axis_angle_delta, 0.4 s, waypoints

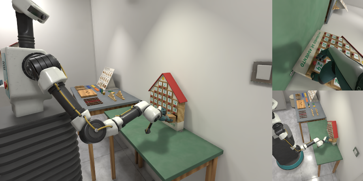R 635 -411 91, 83 -38 -41, 41 91 -2, 40, tips 15 18 124, 24 74 126, 6 73 125, -10 43 56, -22 41 51. Base. Camera -150 -897 506, 69 68 -24, 70 -71 -2

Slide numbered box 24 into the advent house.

position: 1.7 -0.5 0.0; rotation: -0.17 -0.64 0.75 5.0; gripper: 2.5; thumb: 0.1 1.7 -0.3; index: -0.1 -0.9 -0.1; middle: -0.1 -0.8 -0.2; ring: 0.0 0.0 0.0; little: 0.1 -0.1 0.0
